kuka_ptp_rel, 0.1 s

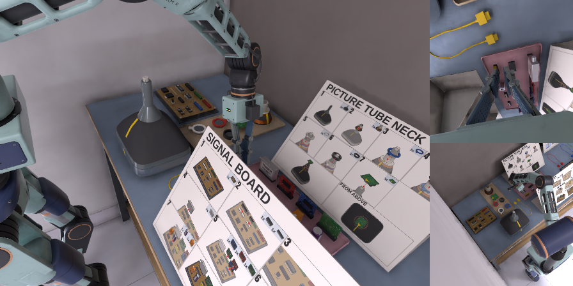R joints 32 63 34 82 -60 58 -66, 576 -188 85, -7 -28 -96, 100 3 -9, 14. Torso joints 423. Base. Camera 181 -629 624, 43 64 -64, 86 -51 6

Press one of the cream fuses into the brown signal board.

PTP_REL {A1 1.15, A2 0.12, A3 -1.49, A4 -0.83, A5 -0.79, A6 -0.62, A7 -1.67}
